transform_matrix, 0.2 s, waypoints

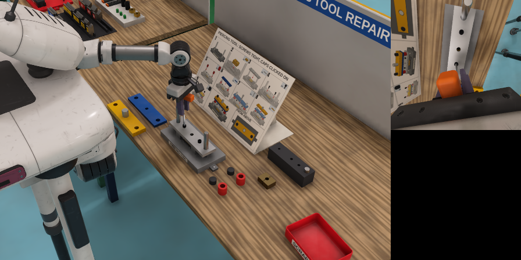R 641 177 143, 2 -2 -100, -93 -37 -2, 21. Base. Camera -26 -871 1140, 42 62 -66, 82 -57 -1
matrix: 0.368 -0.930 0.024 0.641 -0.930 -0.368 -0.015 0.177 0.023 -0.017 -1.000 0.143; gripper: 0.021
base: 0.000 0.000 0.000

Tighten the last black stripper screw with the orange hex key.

matrix: 0.355 -0.934 0.020 0.640 -0.934 -0.356 -0.016 0.176 0.022 -0.013 -1.000 0.141; gripper: 0.000
